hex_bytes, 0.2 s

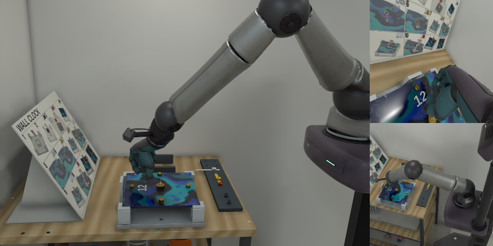R -109 429 886, 0 100 1, -61 -1 79, 12, tips 18 28 106, 17 66 108, 6 44 72, -10 40 62, -22 40 56. Base. Camera 1352, 1 28 96, 100 -4 0

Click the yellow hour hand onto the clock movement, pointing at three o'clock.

66778D7EF8088063A5E118008008008008008008008008008008098137FC7FD810800800800
